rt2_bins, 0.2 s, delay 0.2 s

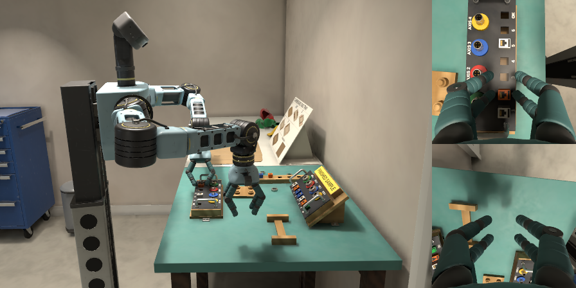R 364 -390 111, 0 0 -100, -99 11 0, 38, tips 18 -27 131, 19 27 131, -19 26 131, -19 -26 131. L 296 -16 57, -8 -42 -91, -98 20 0, 33, tips 19 25 131, 19 -24 131, -19 -23 130, -19 23 130. Base. Camera 115 -1324 561, 18 95 -26, 98 -19 -3

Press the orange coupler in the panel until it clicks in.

0 128 128 128 128 128 128 169 128 128 128 128 128 128 128 128 128 128 128 128 128 128 132 128 128 128 180 128 128 128 128 128 128 128 128 128 128 128 128 128 128 128
